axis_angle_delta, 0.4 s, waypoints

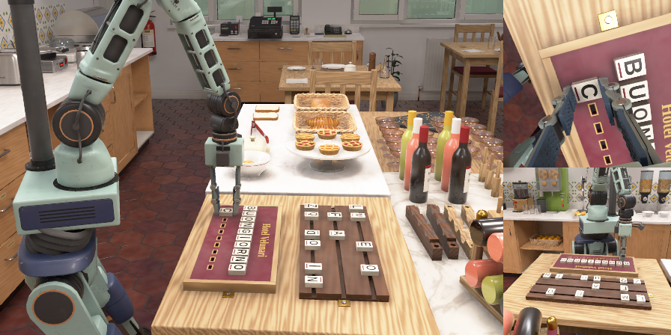R 372 61 36, 0 0 -100, 95 -30 0, 35. Base. Camera 131 -1329 629, 21 92 -33, 97 -22 -1

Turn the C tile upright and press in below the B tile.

position: 0.0 0.0 0.0; rotation: -0.86 0.49 -0.13 0.1; gripper: 4.7
base: 0.0 0.0 0.0
